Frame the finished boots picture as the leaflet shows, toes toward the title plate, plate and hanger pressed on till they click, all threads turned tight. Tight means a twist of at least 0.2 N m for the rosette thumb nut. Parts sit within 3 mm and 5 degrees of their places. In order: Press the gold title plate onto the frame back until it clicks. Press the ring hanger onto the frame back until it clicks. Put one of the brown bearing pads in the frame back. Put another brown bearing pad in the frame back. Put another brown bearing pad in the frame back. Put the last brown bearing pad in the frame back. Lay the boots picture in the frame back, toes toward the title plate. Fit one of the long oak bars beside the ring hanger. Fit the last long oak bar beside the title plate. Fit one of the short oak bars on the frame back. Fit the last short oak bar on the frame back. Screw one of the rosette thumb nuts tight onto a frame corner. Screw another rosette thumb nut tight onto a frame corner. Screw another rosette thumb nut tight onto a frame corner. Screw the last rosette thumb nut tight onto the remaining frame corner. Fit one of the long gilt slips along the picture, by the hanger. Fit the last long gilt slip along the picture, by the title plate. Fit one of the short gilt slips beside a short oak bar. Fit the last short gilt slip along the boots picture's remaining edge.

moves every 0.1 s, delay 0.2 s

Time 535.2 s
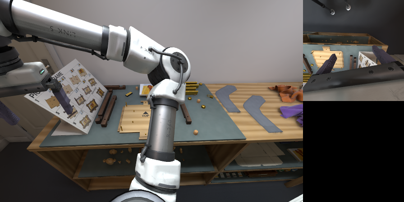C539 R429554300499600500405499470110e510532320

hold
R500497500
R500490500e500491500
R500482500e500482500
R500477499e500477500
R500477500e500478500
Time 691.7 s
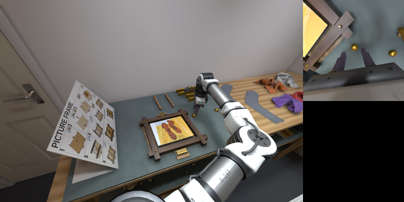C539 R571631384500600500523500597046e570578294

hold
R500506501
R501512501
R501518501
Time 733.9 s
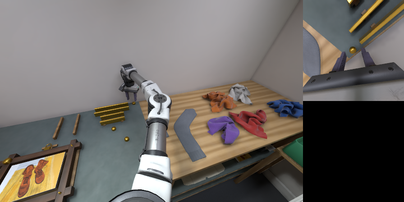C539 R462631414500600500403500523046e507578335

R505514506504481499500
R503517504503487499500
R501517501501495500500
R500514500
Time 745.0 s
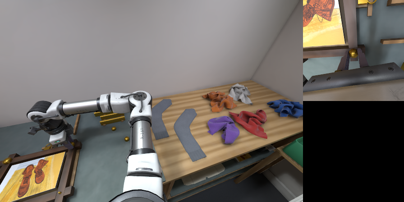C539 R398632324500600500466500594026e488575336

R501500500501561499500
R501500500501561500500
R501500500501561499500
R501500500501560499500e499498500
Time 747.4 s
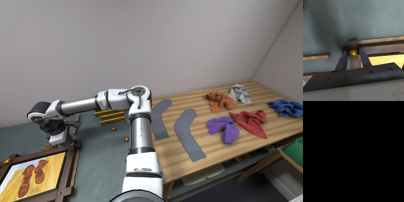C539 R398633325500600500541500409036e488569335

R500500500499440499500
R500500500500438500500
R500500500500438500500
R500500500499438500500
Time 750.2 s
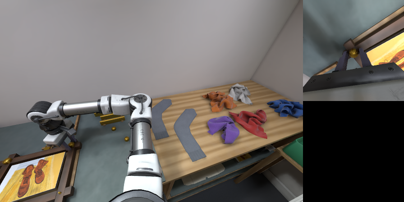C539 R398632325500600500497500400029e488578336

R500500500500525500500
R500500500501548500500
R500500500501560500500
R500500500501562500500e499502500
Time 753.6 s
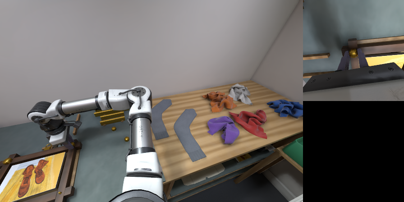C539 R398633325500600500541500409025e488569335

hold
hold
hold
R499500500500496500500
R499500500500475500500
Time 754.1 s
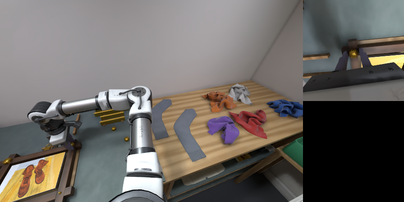C539 R398633325500600500541500409035e488569335

R500500500500452500500e500508501
R500500500500440500500
R500500500499438499500
R500500500499438499500
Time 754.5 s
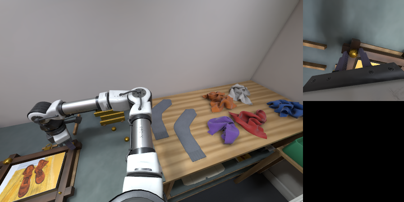C539 R398633325500600500570500428035e488571335

R500500500499438500500
R500500500500437501500
R500500500500437500500e499506500
R500500500500438500500
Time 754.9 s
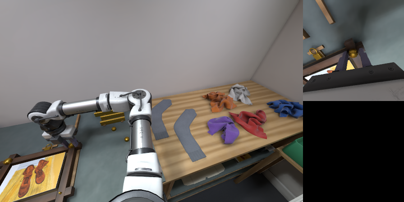C539 R398633325500600500598500520035e488573336

R500500500499438500500
R500499500499437500500
R500500500499437500500
R499500500500438500500
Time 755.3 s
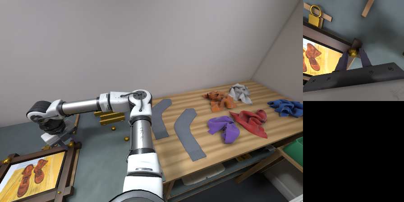C539 R398632325500600500545500589035e488574336

R500500500500438500500
R500500499499437500500e498505500
R500500500499437500500
R500501500499438500500
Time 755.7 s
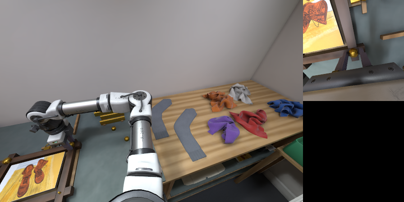C539 R398632325500600500458500591035e488575336

R500500500500438500500
R500500500500438500500
R500500500500437499500
R500500500500437499500
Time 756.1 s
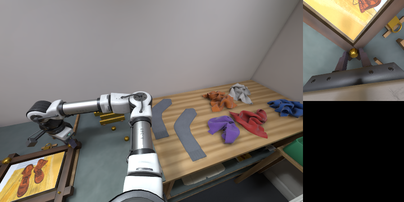C539 R398632324500600500403500524035e488576336

R500500500499438500500e499504500
R500500500499438500500
R500500501499438500500
R500500500500437500500
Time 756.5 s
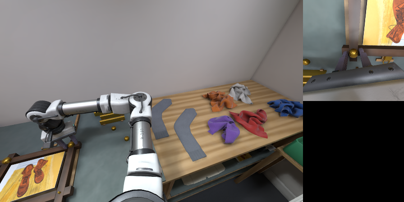C539 R398632324500600500421500439035e488576336

R500500500500441500465
R500500500500462500500
hold
hold
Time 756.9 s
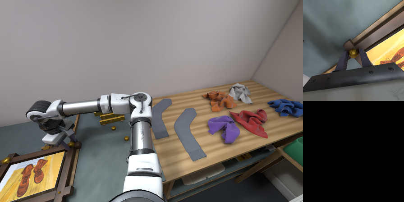C539 R398631325500600500494500400035e488577336

hold
hold
R500500500500504500500
R500500500500525500500
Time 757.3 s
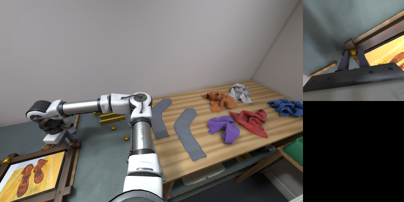C539 R398631325500600500499500400025e488577336

R500500500500548500500e498502500
R500500500501560500500
R500500500501562500500
R500500500501562500500
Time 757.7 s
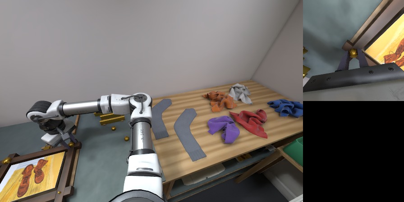C539 R398632324500600500455500411025e488578336

R500500500501562500500
R500500500501562500500
R500500501501563500500
R501500501501563500500e500500500
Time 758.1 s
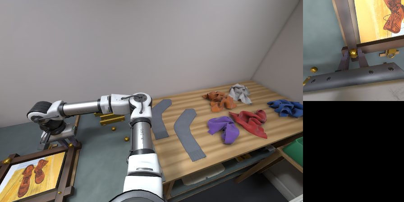C539 R398633324500600500402500479025e488578336

R501500501501563500500
R501500500501562500500
R501500500501562500500
R501500500501563500500
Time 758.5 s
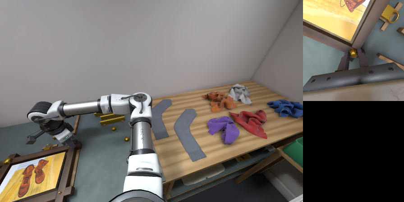C539 R398633325500600500423500564025e488577336

R501500500501563500500
R501500500501563500500
R501500500501562500500
R501500500501562500500e501499500
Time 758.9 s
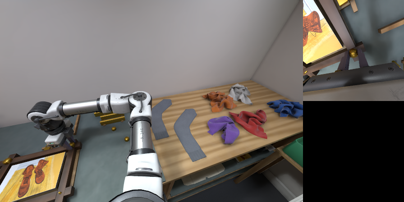C539 R398633325500600500491500600025e488576336

R501500500501563500500
R501500500501563499500
R501500500501562499500
R501500500501562499500
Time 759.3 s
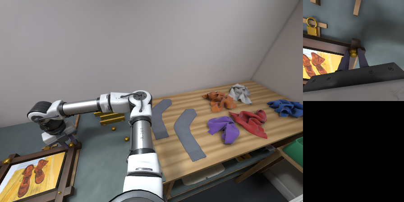C539 R398633325499600500580500561025e488575336

R501500500501563500500
R501500500501563500500
R501500500500563499500e500498500
R501500500500562500500
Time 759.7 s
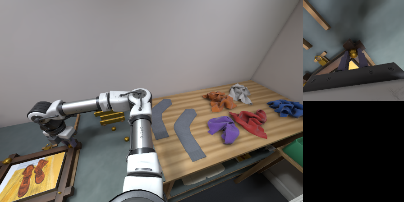C539 R398633325500600500597501475025e488572336

R500500500500558500500
R500500500500538499500
hold
R500500500500503500500
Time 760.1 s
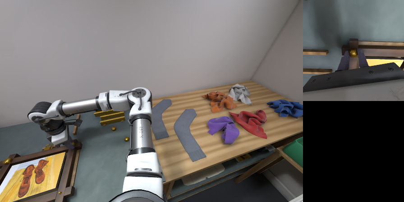C539 R398633325500600500546500411025e488571335

R501500500500500500500
hold
R500500500500500500510
hold
hold
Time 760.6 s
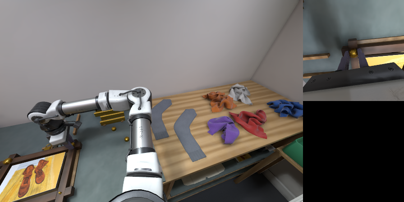C539 R398633325500600500541500409025e488570335

hold
R500500500500496500500
R500500500500476500500
R500500500500455500500
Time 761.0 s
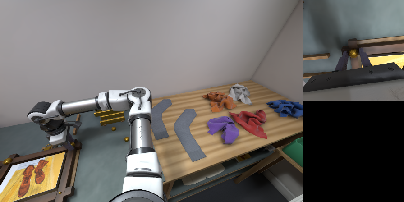C539 R398633325500600500541500409035e488571335

R500500500500444500500
R500500500499442500500
R500500500499441499500e501509501
R500500500500441500500
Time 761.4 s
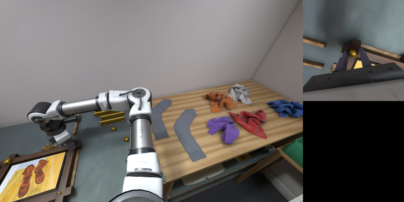C539 R398633325500600500582500442035e488571335

R500500500500441500500
R500500500500442500500
R500500500499442500500
R500500500499442500500
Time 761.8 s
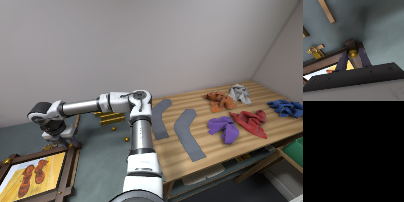C539 R398633325500600500597500523035e488574336

R500500500500441500500
R500500500500441500500e498506500
R500500500499441499500
R500500500499442500500
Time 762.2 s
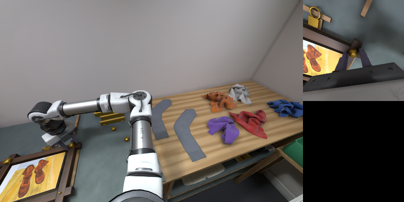C539 R398633325500600500548500588035e488575336

R500500500500442500500
R500500500500442500500
R500500500499441500500
R500500500499441500500
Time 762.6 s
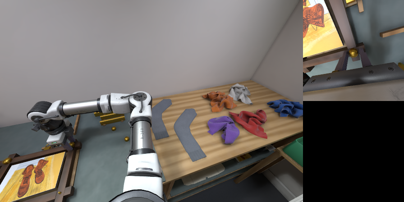C539 R398633325500600500466500594035e488576336

R500500500500441500500
R500500500500442500500e498505500
R500500500499442499500
R500501500499441499500
